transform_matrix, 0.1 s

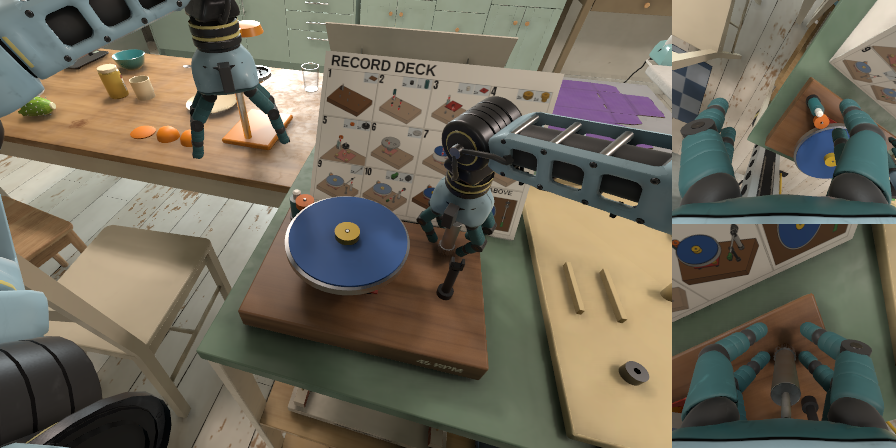R 555 32 68, 20 -4 -98, -18 -98 1, 33, tips 19 -25 131, 19 25 131, -19 25 131, -19 -25 131. L 469 381 211, 0 0 -100, 71 -71 0, 112, tips 19 66 131, 19 -66 131, -19 -66 131, -19 66 131. Base. Camera 126 39 489, 62 31 -72, 45 -89 0
right matrix: 0.962 -0.183 0.203 0.555 -0.178 -0.983 -0.043 0.032 0.208 0.005 -0.978 0.068; gripper: 0.033; thumb: 0.019 -0.025 0.131; index: 0.019 0.025 0.131; middle: -0.019 0.025 0.131; ring: -0.019 -0.025 0.131
left matrix: 0.709 0.705 -0.003 0.469 0.705 -0.709 0.001 0.381 -0.001 -0.003 -1.000 0.211; gripper: 0.112; thumb: 0.019 0.066 0.131; index: 0.019 -0.066 0.131; middle: -0.019 -0.066 0.131; ring: -0.019 0.066 0.131
base: 0.000 0.000 0.000

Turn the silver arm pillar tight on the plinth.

right matrix: 0.902 0.390 0.188 0.555 0.382 -0.921 0.078 0.042 0.203 0.001 -0.979 0.068; middle: -0.019 0.024 0.131
left matrix: 0.709 0.705 -0.003 0.469 0.705 -0.709 0.002 0.381 -0.001 -0.004 -1.000 0.211; index: 0.019 -0.067 0.131; middle: -0.019 -0.065 0.131
